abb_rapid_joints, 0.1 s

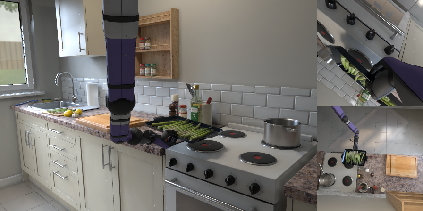R joints -57 20 37 58 2 -151, 495 259 1007, 92 -6 38, 38 -2 -92, 9, tips 18 45 116, 21 70 123, 3 69 124, -13 67 120, -27 65 107. Torso joints 598. Base. Camera -433 -554 1345, 70 69 -16, 70 -71 -2
MoveAbsJ [-57.3,19.9,37.4,57.9,2.4,-151.3], vmax, fine, tool0;
g_MoveTo 9.3;
Set_thumb [18.4,44.8,116.1];
Set_index [20.5,69.5,122.5];
Set_middle [3.3,68.8,124.2];
Set_ring [-12.7,67.2,120.0];
Set_little [-27.2,65.1,107.5];
Set_torso [598.1];
Set_base [0.0,0.0,0.0];

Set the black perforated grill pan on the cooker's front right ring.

MoveAbsJ [-57.3,20.5,35.9,58.3,3.9,-150.1], vmax, fine, tool0;
g_MoveTo 0.0;
Set_thumb [22.7,73.9,92.6];
Set_index [20.3,51.0,117.7];
Set_middle [5.0,44.1,113.2];
Set_ring [-12.4,63.7,119.3];
Set_little [-27.1,65.8,107.5];
Set_base [0.0,-54.8,0.0];
